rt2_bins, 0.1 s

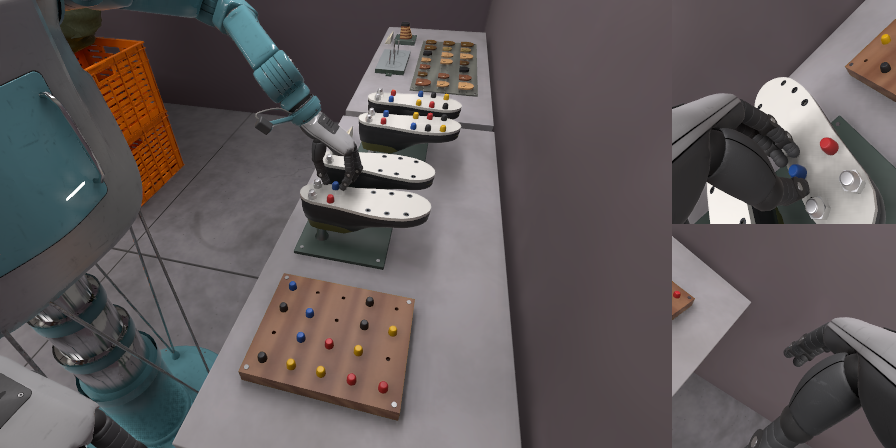R 407 -196 240, 0 0 -100, 100 0 0, 96, tips 15 -12 123, 21 106 124, 4 106 125. L 405 366 127, 0 0 -100, -100 -7 0, 22, tips 15 -28 125, 24 -65 126, 7 -66 126. Base. Camera 627 -218 586, -26 68 -68, 94 34 -1

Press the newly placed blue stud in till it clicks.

0 128 128 128 128 128 128 0 128 128 128 128 128 128 128 128 128 131 128 131 128 128 128 196 128 128 128 128 128 128 128 128 128 128 128 128
